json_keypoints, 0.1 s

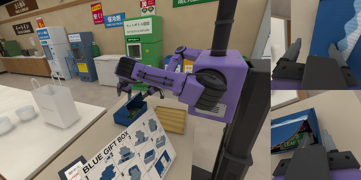R 505 -121 145, 75 4 -66, 0 -100 -6, 40. L 613 20 184, 25 -16 -96, -97 -8 -24, 80. Base. Camera 59 687 637, 50 -75 -43, -85 -52 -9
{"right": {"points": [414.9, -125.5, 224.0, 505.3, -90.4, 147.1, 505.6, -150.8, 143.7]}, "left": {"points": [583.1, 38.7, 298.7, 564.5, 15.5, 172.1, 661.3, 24.0, 195.8]}, "base": [0.0, 0.0, 0.000]}

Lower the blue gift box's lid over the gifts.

{"right": {"points": [414.1, -178.3, 238.2, 497.9, -139.3, 156.0, 503.4, -199.4, 155.2]}, "left": {"points": [582.7, 38.9, 295.3, 564.6, 15.3, 168.7, 661.4, 24.2, 192.8]}}
